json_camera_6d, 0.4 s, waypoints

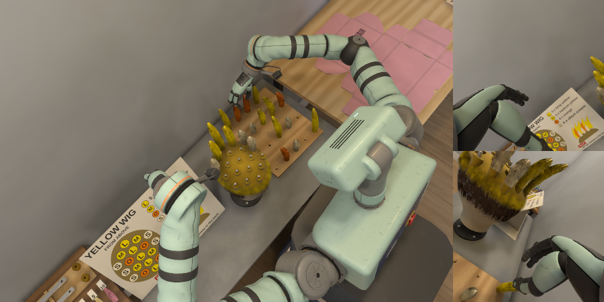R 53 -172 1244, 9 44 89, -82 55 -19, 28, tips 12 19 104, 20 60 105, 5 60 106. L -125 91 817, 12 41 91, 79 52 -34, 81, tips 13 10 103, 18 -89 104, 3 -90 105. Base. Camera 1302, -12 -41 -91
{"right": {"position": [0.053, -0.172, 1.244], "rotation": [0.571, 0.712, -0.409, -0.816, 0.546, -0.189], "gripper": 0.028, "thumb": [0.012, 0.019, 0.104], "index": [0.020, 0.060, 0.105], "middle": [0.005, 0.060, 0.106]}, "left": {"position": [-0.125, 0.091, 0.817], "rotation": [0.608, -0.752, 0.256, 0.785, 0.520, -0.337], "gripper": 0.081, "thumb": [0.013, 0.010, 0.103], "index": [0.018, -0.089, 0.104], "middle": [0.003, -0.090, 0.105]}, "base": [0.000, 0.000, 0.000]}

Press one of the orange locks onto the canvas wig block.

{"right": {"position": [0.027, -0.196, 1.360], "rotation": [0.463, 0.782, -0.417, -0.882, 0.452, -0.131], "gripper": 0.028, "thumb": [0.013, 0.019, 0.105], "index": [0.020, 0.060, 0.105], "middle": [0.005, 0.060, 0.106]}, "left": {"position": [-0.125, 0.091, 0.817], "rotation": [0.608, -0.752, 0.256, 0.785, 0.520, -0.336], "gripper": 0.081, "thumb": [0.013, 0.010, 0.103], "index": [0.018, -0.089, 0.104], "middle": [0.003, -0.090, 0.105]}, "base": [0.000, 0.000, 0.000]}
